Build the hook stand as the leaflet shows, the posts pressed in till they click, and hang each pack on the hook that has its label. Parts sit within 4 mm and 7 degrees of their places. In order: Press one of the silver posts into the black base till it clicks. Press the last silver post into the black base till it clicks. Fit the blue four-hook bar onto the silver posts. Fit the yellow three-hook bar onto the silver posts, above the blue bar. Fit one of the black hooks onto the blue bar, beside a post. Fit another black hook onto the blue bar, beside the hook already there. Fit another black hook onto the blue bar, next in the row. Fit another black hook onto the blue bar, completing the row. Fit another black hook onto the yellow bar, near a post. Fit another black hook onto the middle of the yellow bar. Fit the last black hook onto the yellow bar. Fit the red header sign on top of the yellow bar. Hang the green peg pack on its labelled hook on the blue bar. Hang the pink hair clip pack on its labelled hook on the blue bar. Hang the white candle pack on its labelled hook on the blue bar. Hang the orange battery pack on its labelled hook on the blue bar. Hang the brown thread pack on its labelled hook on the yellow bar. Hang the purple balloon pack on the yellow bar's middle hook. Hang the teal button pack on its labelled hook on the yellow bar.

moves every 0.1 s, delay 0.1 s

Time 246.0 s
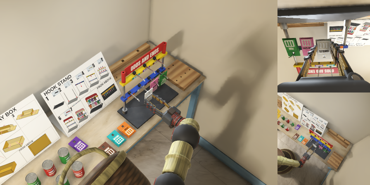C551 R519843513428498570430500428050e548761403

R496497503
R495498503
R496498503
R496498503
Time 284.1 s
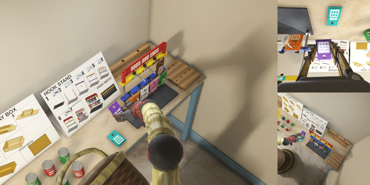C551 R484825477448571547435502424050e525715359

R546489515513501513500
R543489520512501513500
R540489525512501514500
R538488530513502514500
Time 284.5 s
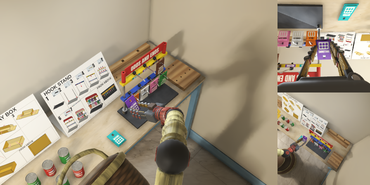C551 R504820484436550558433502425050e531722365

R538487533513502514500
R537487534513501514500
R536487534512501514500e527525541
R535488534512501514500e527526541
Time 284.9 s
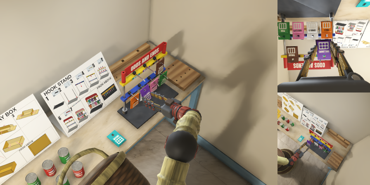C551 R520815499429525566432501427050e542731381

R528488532511501513500e523525537
R520490529510501511500
R508491524507501507500
R496495517503501504500
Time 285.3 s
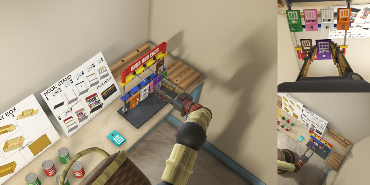C551 R532811513428502569431500428050e550741393

R491496509501501501500
hold
hold
hold
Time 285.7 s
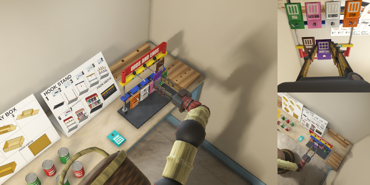C551 R530810516429500570430501429050e549742395

hold
hold
hold
hold
hold
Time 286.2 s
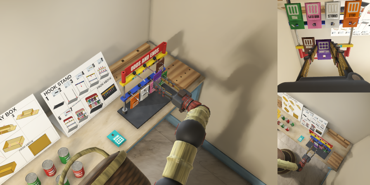C551 R530811516428500570430500428050e549742395

hold
R499498498
R498498497
hold
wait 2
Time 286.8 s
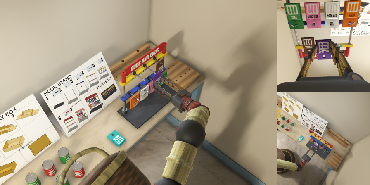C551 R530811516428500570430500428050e549741395

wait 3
R499498500
R497499501500500501500
R496499503
R496498503
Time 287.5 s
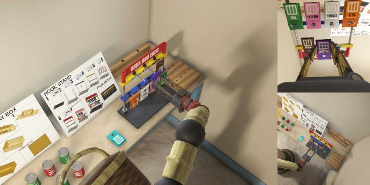C551 R529811517428500570430500428050e548742395

R496497503
R496497502
R496497502
R496496502
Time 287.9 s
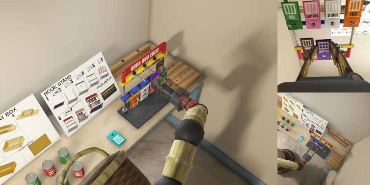C551 R527811519428499570430500428050e548742396

R496496502
R496496502
R496497502
R496497502
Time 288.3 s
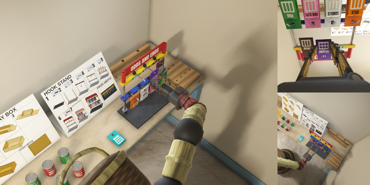C551 R525810520428499570430500428050e547742397

R496498502
R496498503
R495499503
R495499503
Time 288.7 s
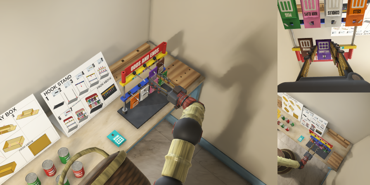C551 R524810522428500570430500428050e546743398

R496499502
R496498502
R496498502
R495499503
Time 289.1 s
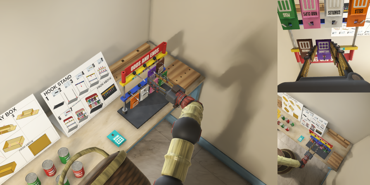C551 R522810524428499570430500428050e546743399

R496500502
R497500501
R498499500
hold
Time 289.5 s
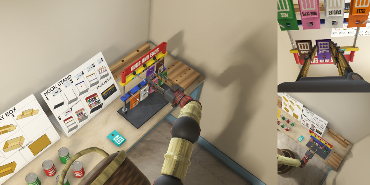C551 R521811525428499570430500428050e545744400

hold
hold
R500498499501500500510
hold
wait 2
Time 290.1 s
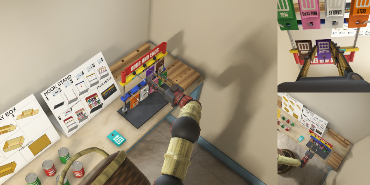C551 R521811525428499570430500428050e545744400

hold
R500498498
R502498496
R509498490
